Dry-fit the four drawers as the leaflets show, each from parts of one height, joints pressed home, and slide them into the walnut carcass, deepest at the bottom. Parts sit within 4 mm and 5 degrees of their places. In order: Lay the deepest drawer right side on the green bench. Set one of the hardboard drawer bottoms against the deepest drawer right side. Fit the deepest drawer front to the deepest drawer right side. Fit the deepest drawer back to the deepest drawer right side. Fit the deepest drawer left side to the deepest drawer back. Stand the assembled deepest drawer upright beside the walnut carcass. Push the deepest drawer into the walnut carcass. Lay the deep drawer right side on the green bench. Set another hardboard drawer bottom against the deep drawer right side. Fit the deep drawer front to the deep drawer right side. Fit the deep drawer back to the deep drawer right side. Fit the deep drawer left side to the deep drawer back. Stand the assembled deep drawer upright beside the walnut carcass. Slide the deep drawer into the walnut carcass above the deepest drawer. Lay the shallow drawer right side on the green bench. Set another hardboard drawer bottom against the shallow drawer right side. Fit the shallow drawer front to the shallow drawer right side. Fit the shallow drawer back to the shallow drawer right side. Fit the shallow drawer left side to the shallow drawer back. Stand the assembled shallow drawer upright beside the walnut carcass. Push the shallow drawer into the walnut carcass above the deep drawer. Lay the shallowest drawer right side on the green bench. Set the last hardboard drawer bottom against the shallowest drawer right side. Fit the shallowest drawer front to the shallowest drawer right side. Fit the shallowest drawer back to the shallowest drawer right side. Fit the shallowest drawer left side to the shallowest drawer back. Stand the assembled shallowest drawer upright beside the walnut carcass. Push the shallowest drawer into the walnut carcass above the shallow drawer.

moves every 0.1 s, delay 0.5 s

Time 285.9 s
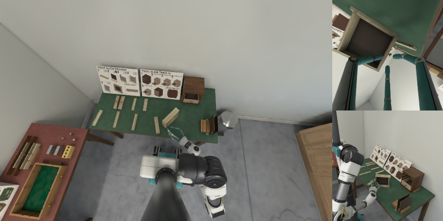C566 R506774324429517568431500428036t500476699i522513700m479512700e573733191

R499500502
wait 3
R492502507t500502500i498499500m502499500
R485504514t500504499i494497498m506497498
R481505518t500502500i498499500m501500500
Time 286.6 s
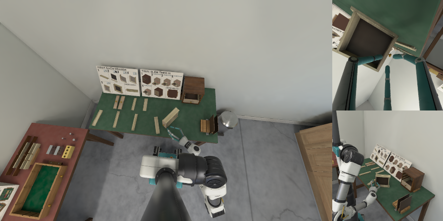C566 R506774324429517568431500428036t500476699i522513700m479512700e573733191

R481505518
R483504516
R484503514
R486503513
R487503512
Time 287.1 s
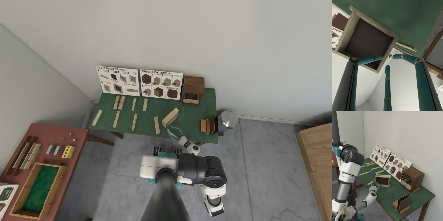C566 R503775327429517568431500428029t500478699i518511699m483510699e572736195

R491501508
hold
hold
R499500500
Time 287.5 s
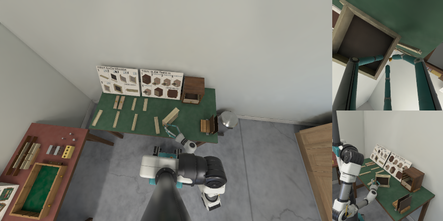C566 R498776332429517568431500428032t500478699i519511700m481511700e570739200

hold
hold
Rt500505500i496497500m505497500
hold
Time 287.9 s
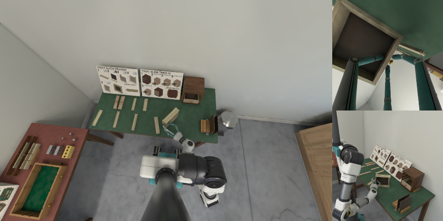C566 R496777334429517568431500428032t500478699i519511700m481511700e569741202

Rt500505500i496497500m505497500
Rt500505500i496498500m505497500
Rt500501500i495498500m505497500
Rt500499500i495498500m505497500
Ri500500499m506497500
Ri500500499m506496499
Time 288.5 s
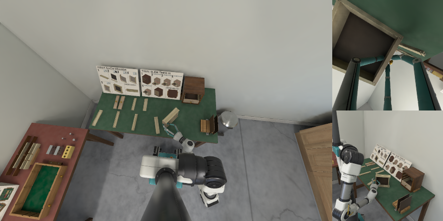C566 R496777335429517568431500428021t500483699i515509700m486508700e569741202

Rm507496499
Rm508496499
Rm508496498
Rt500516495i481490493m521488490
Rt500530487i464480481m538478476
Rt500540480i454474471m550470464
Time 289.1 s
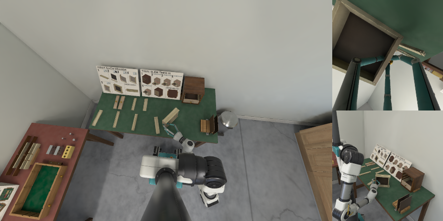C566 R496777335429517568431500428016t500483700i514507699m491505702e569741202

R498499501498498498500i458475473m548470466
R496496503494494494500t500537482i459474473m546470466
R495493506491491489500t500536483e580491550
R495492507489489486500i459473473m545468466e588486566
R495492507489488485500e572485569
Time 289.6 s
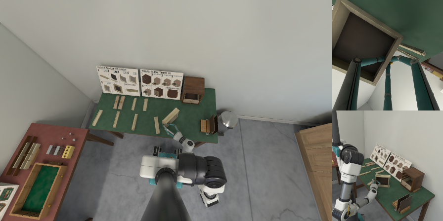C566 R496777335429517568431500428007t500487698i507505697m495505700e569741202

R492493506488486483500e545491565
R490494507487485480500
R489495507487485478500i460472473
R488496507487486476500
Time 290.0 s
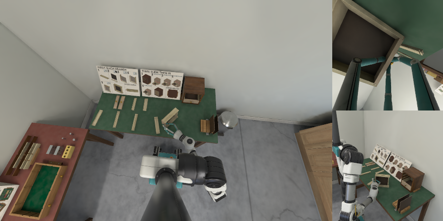C566 R494777335426530560437500422007t500488697i507506697m495506700e589739215

R487498505488486476500
R486500504489486475500i461471473m546468466
R484501502490486474500
R484503501491487474500
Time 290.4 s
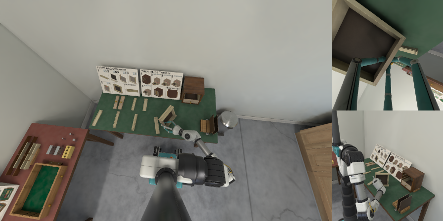C566 R490776336426552542450500413006t500488697i507506697m494505700e599738236

R483503499492488473500
R482502498493489473500i462471474
R482500498494489472500
R481498498494490472500e455483565
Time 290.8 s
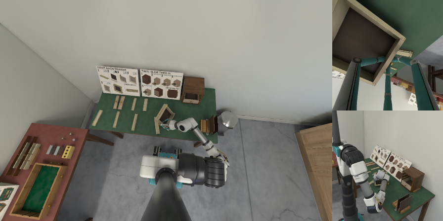C566 R487778336439576522465500406006t500487697i506506697m494505700e593740259

R481495497495492472500e456473569
R482493497496493472500e457464570
R484490497496495472500e454458567
R486489498497496473500e451455559
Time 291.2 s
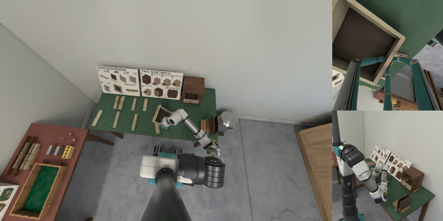C566 R483781334464593508478500402006t500487697i507505697m494505700e580739280

R488488499498498476500t499536483i463471474m545467466e455458548
R491489500499499481500e462464535
R494492499499499488500e476477521
R497495499
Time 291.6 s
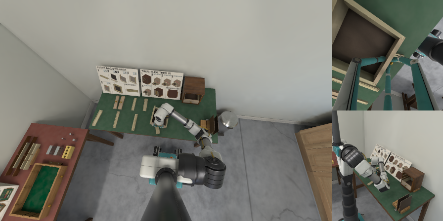C567 R479780333495600500487499401006t500487697i507505697m495505700e565728303

R499497499500500498500
hold
Rt499537483i464472475
R499499499
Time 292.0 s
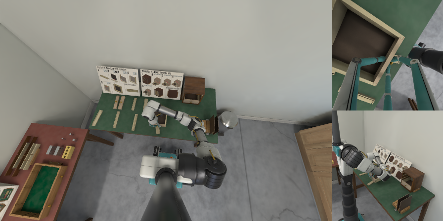C567 R479777333519598498489500401006t500487697i507505697m495504700e552716316

hold
hold
R499500498
hold
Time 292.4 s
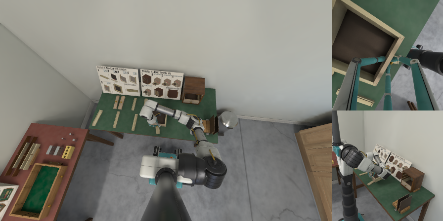C567 R479776333521598497489500401006t500487697i507505697m495504700e551715317

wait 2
R512498501t499537483i465472476m544466465e516491506
R527496504501501501500e532481512
R544495507500501501500e550469517
R555494509e560460518
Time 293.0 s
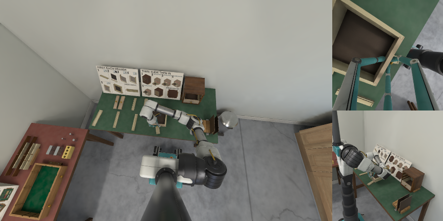C567 R479777332521598497489499401006t500487697i507505697m495504700e551715317

R560494509499502501500e563461512
R562493509499502501500e564470501
R562493509499502502500
R562493509499502501500t499537483i466472477m544465465
R562493509499502501500
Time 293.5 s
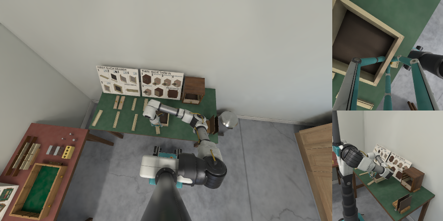C567 R488776334520598497488500401006t500487697i507505697m495504700e565707322

R562493510499502501500
R562493510
R562494510499501501500
R562494510499501500500
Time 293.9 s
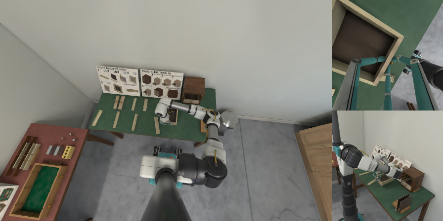C567 R509774337518598496486498401006t500487697i507504697m495504700e586699320

R560493510499502501500
R554494512
R546495515t499537483i467472478m543465465
R531496518500501500500
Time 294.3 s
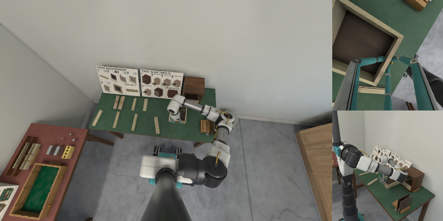C567 R530773341516599494484497401006t500486697i508504697m495504700e603694312

R517496519
R506497514
hold
hold
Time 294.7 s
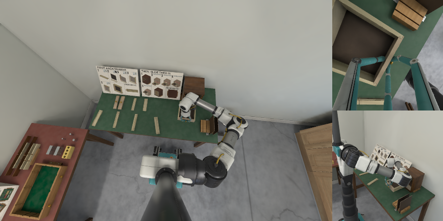C567 R549771345514599492482495402006t500486697i508504697m495504700e615689304

Rt499537483i468473478m542464465
hold
hold
hold
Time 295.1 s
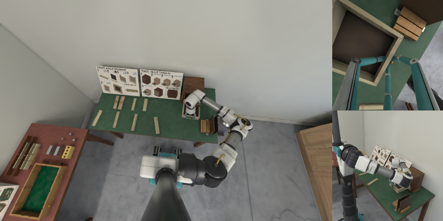C567 R556771350514599491482494402006t500486698i508504697m495504699e616688304

hold
R499497499
Rt499538483i469473479
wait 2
R499498500
R499499502
R499499504500501499500t499538483i470474480m541463466
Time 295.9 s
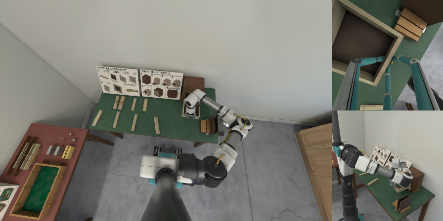C567 R556771351514599492482494402006t500486698i508504697m495503699e616687304

R499499505
R499498506
R499498505
R499498505
R499498504
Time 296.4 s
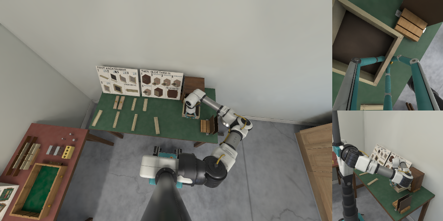C567 R556771351514599491481494402006t500486698i508503697m495503699e615687304

R498498504
R497498503
R497498503t499538483i471474481m541462466
R497498502
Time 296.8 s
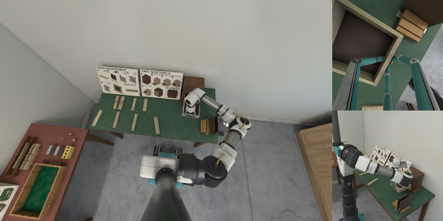C567 R556771353515598491481494402006t500486698i508503697m495503699e614687305

R498498502501499500500
R499498501501498500500
R501498501501497500500
R502499501501496499500
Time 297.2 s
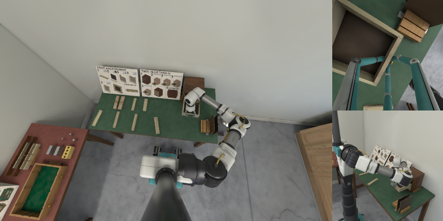C567 R556771355515598491481494402006t500485698i508503697m495503699e613687306

R502499503
R502498504501497500500
R502498506
R502498506501498500500
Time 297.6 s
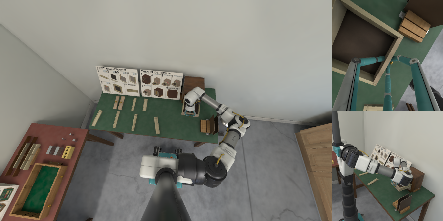C567 R556771356515599491482494402006t500485698i508503697m495503700e613687306

R502498506
R502498505t499538482i472474481m540462465
R502498505t499538482
R502498505t499538482i472473481
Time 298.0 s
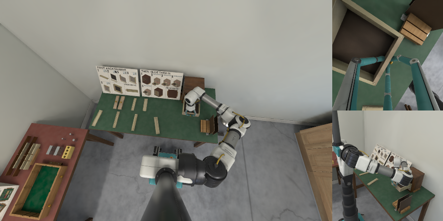C567 R557771357515599492486494401006t500485698i508503697m495503700e613687306

R502497507t499538483m540462466
R501498506t499539483m540463466
Rt499539482
Rt499539482
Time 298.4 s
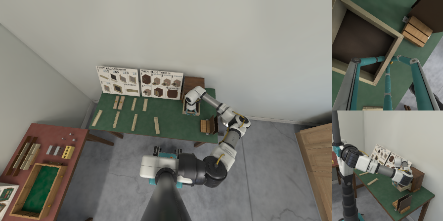C567 R558771359516598492486494401006t500485698i508503697m495503699e613687307

Rt499539482
Rt499539482i472474481
Rt499539482
Rt499539482
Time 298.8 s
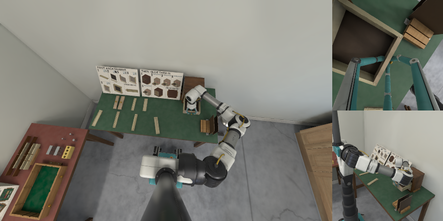C567 R559771361515599492487495401007t500485698i508503697m496503699e612686307

R500498504t499539482
R501498513t499539482i473474481
R502497522t499539482
R503498528t499539482
R503498528t499539482
R502498526t499539482
R501498519t499539482
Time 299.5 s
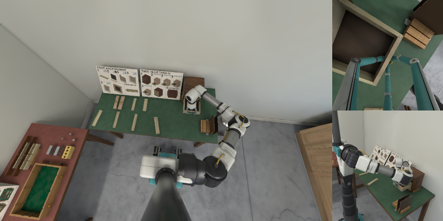C567 R559771362516598493487495401007t500485698i508503697m496503699e612686308

Rt499539482
Rt499539482
Rt499539483i473473482
Rt499539483
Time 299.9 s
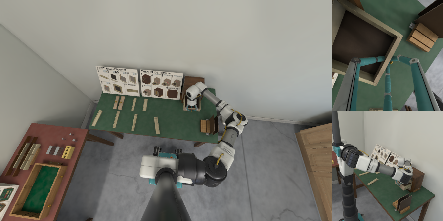C567 R560771371515598492486494401007t500485698i508503697m496503699e608686312

Rt499539482
R499498499500500500500t499528489i479483489m530473479
Rt500508497i494494497m509491495
Rt500499500i501500500m499500500
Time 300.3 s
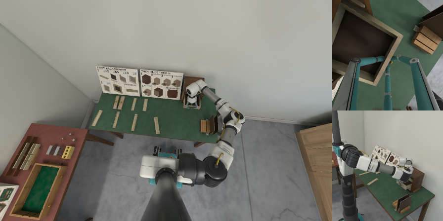C567 R561771375516598492487495401007t500485698i508502697m496503699e606686313

Rt500499500i501501500m499500500
Rt500499500i502501500m499501500
Rt500498500i503501500m498501499
Rt500496500i505502500m496502499
Rt500497500i505502500
Rt500501500i506502501m496501500
Rt500503500m497501501
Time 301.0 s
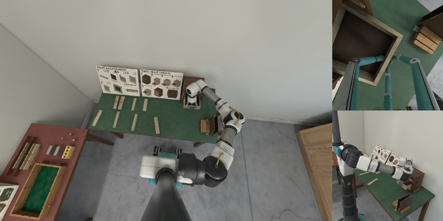C567 R561771375515598492487494401011t500482698i509504697m494504700e606686313

Rt500504500
Rt500503500
R499496500i499500500m501499500
R499487499i498499500
R498477499501499499500
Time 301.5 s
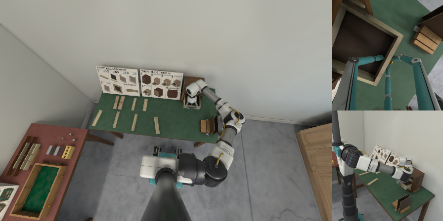C567 R561771375515599492487494401019t500480698i514505698m489506699e606686313

R497471496503494498500t500502499m502499499
R494473493506487497500
R490482487511476495500
R487491483515467493500t500498501i502502500m497501500
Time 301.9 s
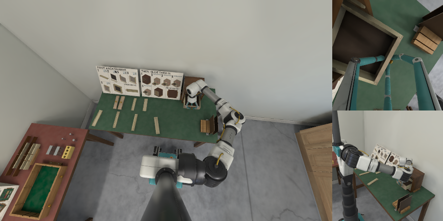C567 R561770375515599492487494401018t500483698i515506698m489506700e607685313

R486497480517460492500t500497502i503503501m492504501
R487500480518459492500t500496501i503504501m493504500
R488507484517462493500t500498501
R488514488515466493500
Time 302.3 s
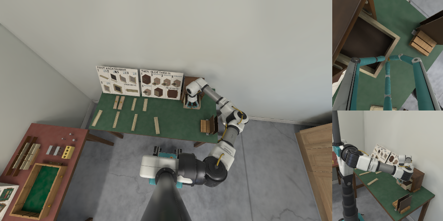C567 R560761374519598501500501400015t500485697i514505698m490506699e610681312

R488519493513469494500t500499500e516502482
R489521496512471494500t500499500e513503484
R491521501512473495500e512503484
R493519507511477496500
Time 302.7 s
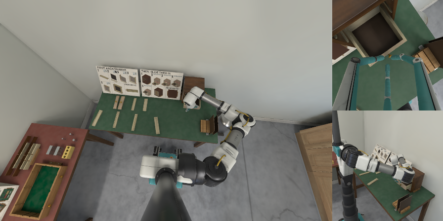C567 R556761371521593531545519413026t500481699i517509699m483509699e618679305

R496513520507484498500
R500506531504492499500
R503501541i501501501
R504499544
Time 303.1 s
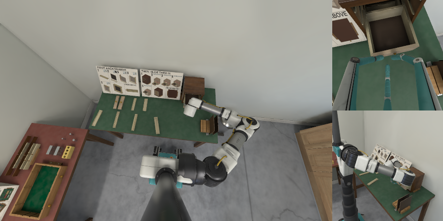C567 R552768371513586550573526437027t500480699i517510699m483510699e622680301

R504498543t500498501
R503498538
R502498530
R501499521e494497508
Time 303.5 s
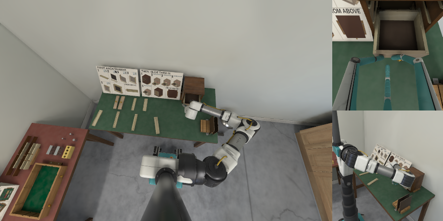C566 R551771380507582557582528450026t500481699i517510699m483510699e621681301

R501499512
hold
Rt500497501i500499500
hold
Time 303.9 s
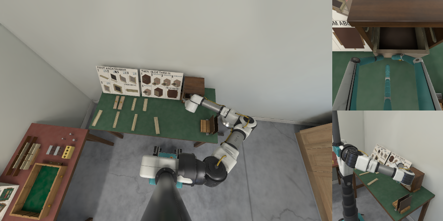C567 R553771393507582557581528449027t500480700i518511700m483510699e617681305

Rt500496501
Ri501498500
R499497495
R498496485t500495501
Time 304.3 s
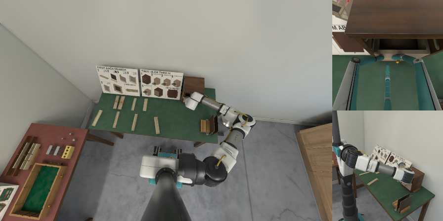C566 R553771396506582557582529450026t500482699i517511700m483510699e617680307

R496494476
R495495472t500501500i500501500
R496495478
R497497487
Rt500501500
hold
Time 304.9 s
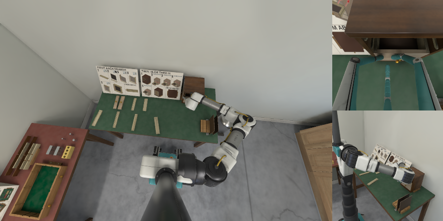C567 R553770393507582557581529450029t500477700i518509700m483510699e618680304

hold
R486501494497498499500t500497500i503502500m497502501
R472503488495497499500t500492500i507504500m492505501
R455505482492496498500t500487500i512507500m488507500
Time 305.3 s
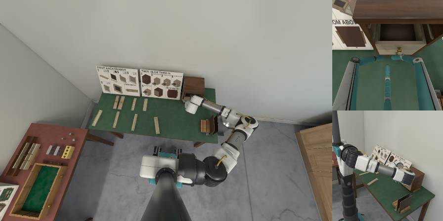C567 R552769387507582557581529450028t500479700i517510700m483510699e620680303

R446507479491496498500t500488500i511507500m489507500e469507527
R440508476490495498500i507504500
R439508476490495498500
R439508475489494498500
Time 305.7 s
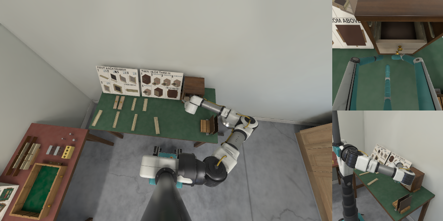C566 R548770385506583555582527450036t500475700i521512700m479512700e617680305

R439508475489494498500
R439508475489494498500
R438508475489494499500
R439508475490494499500
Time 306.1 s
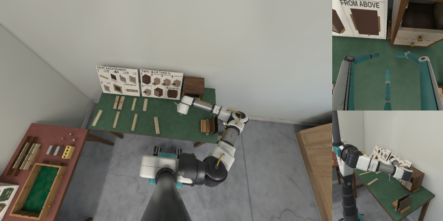C567 R530773377505589546586520452060t500464700i532518700m469519700e606684314

R439508475490494499500
R439509475490494500500
R439509475489494500500
R439509475490494500500
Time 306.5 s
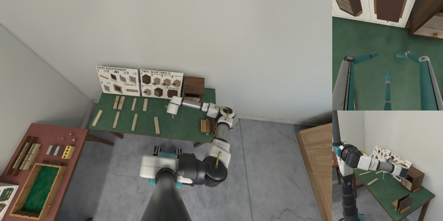C567 R510777368504594535589512456060t500464700i532518700m469519700e590688323

R439508476490494500500
R439509475490494500500
R439509475490494501500
R439509475490493501500
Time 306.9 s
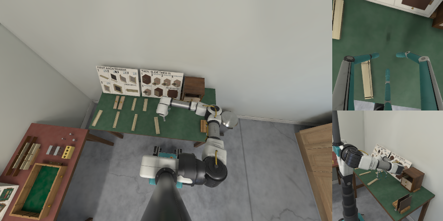C567 R490781359503597523592506461060t500464700i532518700m469519700e573693327

R441509476490493501500
R449507479492494501500
R460506484494496501500
R476503490
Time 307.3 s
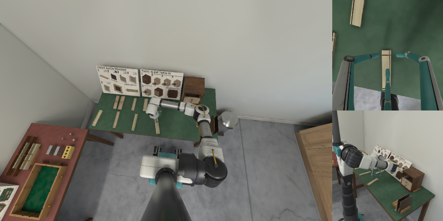C567 R469784351502599511595502467060t500464700i532518700m469519700e555697329

R489501495
hold
hold
hold
